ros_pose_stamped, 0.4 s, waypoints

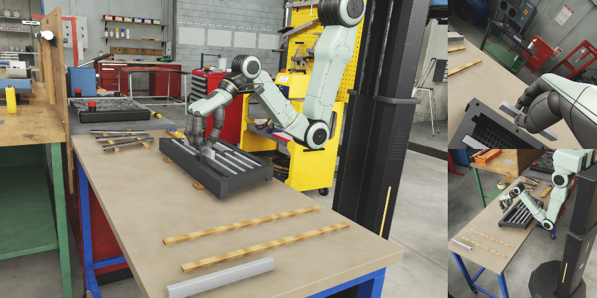R 528 131 129, 6 3 -100, 96 28 7, 6, tips 19 42 149, 31 67 150, 7 69 150, -13 51 67. Base. Camera 698 1083 398, -22 -93 -28, -97 22 5
pose: {position: {x: 0.5276, y: 0.1314, z: 0.1291}, orientation: {x: 0.599, y: 0.800, z: 0.029, w: 0.017}}
gripper: {position: 0.0064}
thumb: {thumb_x: 0.0187, thumb_y: 0.0425, thumb_z: 0.1488}
index: {index_x: 0.0308, index_y: 0.0673, index_z: 0.1504}
middle: {middle_x: 0.0075, middle_y: 0.0687, middle_z: 0.1499}
ring: {ring_x: -0.0134, ring_y: 0.0515, ring_z: 0.0672}
base: {forward: 0.0000, left: 0.0000, turn_left: 0.000}

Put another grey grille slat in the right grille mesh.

pose: {position: {x: 0.4687, y: -0.0222, z: 0.1222}, orientation: {x: 0.600, y: 0.800, z: 0.024, w: 0.017}}
gripper: {position: 0.0000}
thumb: {thumb_x: 0.0212, thumb_y: 0.0631, thumb_z: 0.1420}
index: {index_x: 0.0288, index_y: 0.0561, index_z: 0.1462}
middle: {middle_x: 0.0070, middle_y: 0.0597, middle_z: 0.1459}
ring: {ring_x: -0.0134, ring_y: 0.0511, ring_z: 0.0674}
base: {forward: -0.0001, left: 0.0000, turn_left: 0.001}
